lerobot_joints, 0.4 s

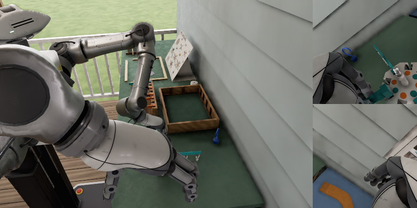R joints 5 97 44 113 99 -99 29, 443 -532 546, 0 0 -100, 100 0 0, 104, tips 9 -10 133, 25 112 135, 7 113 135, -11 113 131. L joints 99 25 -103 115 -132 78 -56, 499 -20 117, 6 0 -100, -100 -1 -6, 1, tips 17 -41 135, 26 -57 136, 7 -58 135, -11 -46 60. Torso joints 772. Base. Camera 451 -730 852, 6 80 -59, 99 -10 -4
{"right_j1.pos": 5.4, "right_j2.pos": 96.8, "right_j3.pos": 43.6, "right_j4.pos": 112.5, "right_j5.pos": 99.0, "right_j6.pos": -98.9, "right_j7.pos": 28.6, "right_grip.pos": 100, "right_thumb_x.pos": 8.8, "right_thumb_y.pos": -10.0, "right_thumb_z.pos": 133.1, "right_index_x.pos": 24.9, "right_index_y.pos": 112.2, "right_index_z.pos": 134.9, "right_middle_x.pos": 6.5, "right_middle_y.pos": 112.7, "right_middle_z.pos": 135.3, "right_ring_x.pos": -11.4, "right_ring_y.pos": 113.1, "right_ring_z.pos": 131.4, "left_j1.pos": 99.2, "left_j2.pos": 25.4, "left_j3.pos": -103.3, "left_j4.pos": 115.4, "left_j5.pos": -131.7, "left_j6.pos": 77.6, "left_j7.pos": -56.2, "left_grip.pos": 1, "left_thumb_x.pos": 16.9, "left_thumb_y.pos": -40.5, "left_thumb_z.pos": 134.5, "left_index_x.pos": 26.3, "left_index_y.pos": -57.4, "left_index_z.pos": 136.0, "left_middle_x.pos": 6.8, "left_middle_y.pos": -58.4, "left_middle_z.pos": 135.4, "left_ring_x.pos": -11.2, "left_ring_y.pos": -46.4, "left_ring_z.pos": 60.1, "t1.pos": 771.6, "forward.pos": 0.0, "left.pos": 0.0, "turn_left.pos": 0.0}

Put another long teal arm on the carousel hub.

{"right_j1.pos": 5.4, "right_j2.pos": 96.8, "right_j3.pos": 43.7, "right_j4.pos": 112.6, "right_j5.pos": 99.0, "right_j6.pos": -98.9, "right_j7.pos": 28.7, "right_grip.pos": 100, "right_thumb_x.pos": 8.8, "right_thumb_y.pos": -9.9, "right_thumb_z.pos": 133.1, "right_index_x.pos": 24.9, "right_index_y.pos": 112.2, "right_index_z.pos": 134.9, "right_middle_x.pos": 6.5, "right_middle_y.pos": 112.7, "right_middle_z.pos": 135.4, "right_ring_x.pos": -11.4, "right_ring_y.pos": 113.0, "right_ring_z.pos": 131.4, "left_j1.pos": 98.8, "left_j2.pos": 24.1, "left_j3.pos": -103.7, "left_j4.pos": 113.8, "left_j5.pos": -130.7, "left_j6.pos": 78.9, "left_j7.pos": -56.1, "left_grip.pos": 0, "left_thumb_x.pos": 17.9, "left_thumb_y.pos": -56.5, "left_thumb_z.pos": 129.5, "left_index_x.pos": 24.2, "left_index_y.pos": -49.4, "left_index_z.pos": 132.3, "left_middle_x.pos": 6.0, "left_middle_y.pos": -53.0, "left_middle_z.pos": 131.9, "left_ring_x.pos": -11.1, "left_ring_y.pos": -45.5, "left_ring_z.pos": 60.7, "t1.pos": 771.6, "forward.pos": -0.1, "left.pos": -0.1, "turn_left.pos": 0.0}
